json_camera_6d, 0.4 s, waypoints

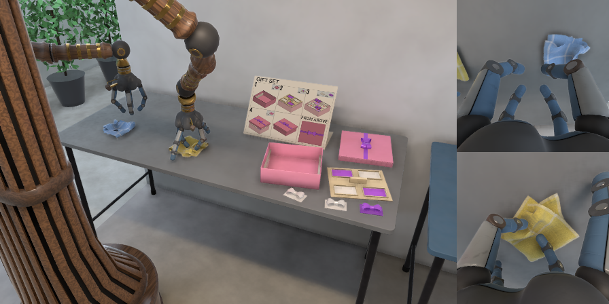R -169 -29 1682, 3 86 52, -86 -24 46, 31, tips 0 -28 177, 135 0 166, 0 23 178, -137 0 164. L -466 -210 1766, 3 86 52, -97 15 -18, 54, tips 0 37 179, 37 0 179, 0 -37 179, -36 0 178. Base. Camera 858, -3 -86 -52
{"right": {"position": [-0.169, -0.029, 1.682], "rotation": [-0.517, 0.455, -0.725, -0.856, -0.244, 0.456], "gripper": 0.031, "thumb": [0.000, -0.028, 0.177], "index": [0.135, 0.000, 0.166], "middle": [0.000, 0.023, 0.178], "ring": [-0.137, 0.000, 0.164]}, "left": {"position": [-0.466, -0.210, 1.766], "rotation": [0.233, 0.496, -0.836, -0.972, 0.147, -0.184], "gripper": 0.054, "thumb": [0.000, 0.037, 0.179], "index": [0.037, 0.000, 0.179], "middle": [0.000, -0.037, 0.179], "ring": [-0.036, 0.000, 0.178]}, "base": [0.000, 0.000, 0.000]}

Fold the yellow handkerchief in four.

{"right": {"position": [-0.163, -0.028, 1.679], "rotation": [-0.517, 0.456, -0.725, -0.855, -0.244, 0.457], "gripper": 0.078, "thumb": [0.000, -0.049, 0.178], "index": [0.146, 0.000, 0.158], "middle": [0.000, 0.048, 0.178], "ring": [-0.146, 0.000, 0.157]}, "left": {"position": [-0.466, -0.210, 1.766], "rotation": [0.233, 0.497, -0.836, -0.972, 0.147, -0.184], "gripper": 0.054, "thumb": [0.000, 0.037, 0.179], "index": [0.037, 0.000, 0.179], "middle": [0.000, -0.037, 0.179], "ring": [-0.037, 0.000, 0.179]}, "base": [0.000, 0.000, 0.000]}
